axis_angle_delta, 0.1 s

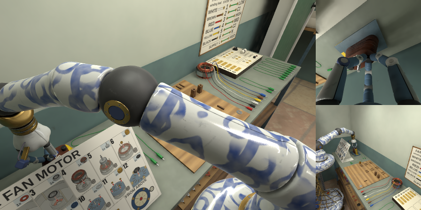R 688 184 125, 8 -1 -100, 94 33 8, 10, tips 0 -13 146, 11 6 146, -11 7 147. Base. Camera 204 243 632, 44 -62 -65, -81 -58 0

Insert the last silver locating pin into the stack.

position: 0.0 0.0 0.0; gripper: 0.0; thumb: 0.0 0.5 -0.3; index: -0.7 -0.4 -0.4; middle: 0.7 -0.4 -0.4
base: 0.0 0.0 0.0
